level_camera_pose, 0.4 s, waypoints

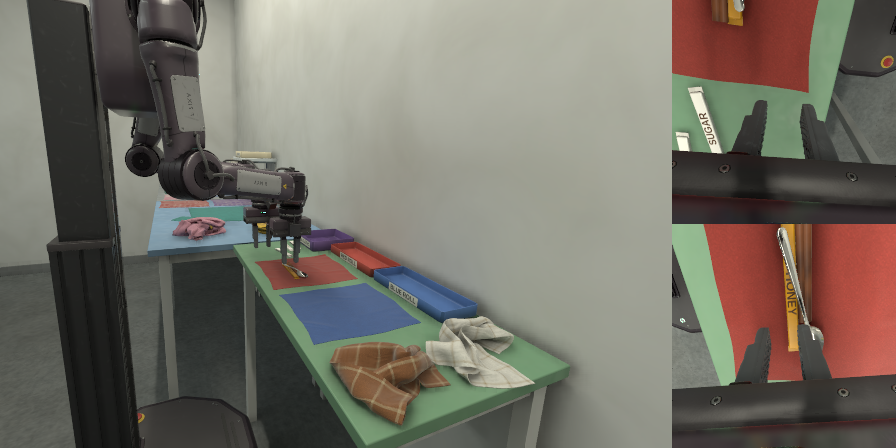R -123 312 962, -1 100 1, 90 0 43, 24. L -232 305 1092, 0 100 0, -90 0 -44, 30. Base. Camera 365, 1 21 98, 100 -3 0
R469578491499600501590500543024 L442576523500600500410500456030 B500500500

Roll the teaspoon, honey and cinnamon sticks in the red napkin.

R464582475499600501590500543028 L446582512500600500410500457030
